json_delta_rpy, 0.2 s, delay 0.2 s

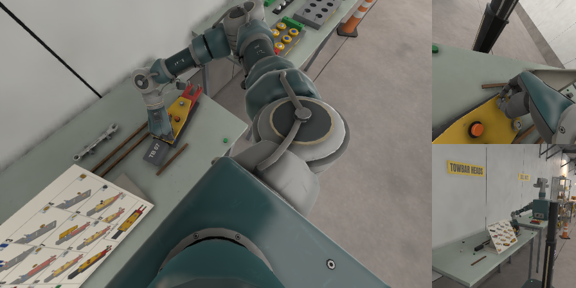R 399 -127 61, -1 0 -100, -78 63 1, 0, tips 20 38 122, 19 59 123, 6 44 68, -9 40 60, -21 40 55. Base. Head -49 69. Camera 90 -48 639, 23 -27 -93, -76 -65 0

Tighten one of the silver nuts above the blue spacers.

{"arm": {"position": {"x": 0.5, "y": 1.7, "z": 16.6}, "rotation": {"roll": -0.4, "pitch": -0.2, "yaw": 5.2}, "grip": 0.14, "thumb": {"thumb_x": -0.1, "thumb_y": -4.2, "thumb_z": 0.6}, "index": {"index_x": -0.6, "index_y": 2.5, "index_z": 1.0}, "middle": {"middle_x": 0.0, "middle_y": 0.5, "middle_z": 3.7}, "ring": {"ring_x": -0.9, "ring_y": 0.4, "ring_z": 3.5}, "little": {"little_x": -0.2, "little_y": -0.5, "little_z": 2.5}}, "base": {"forward": 0.0, "left": 0.0, "turn_left": 0.1}}
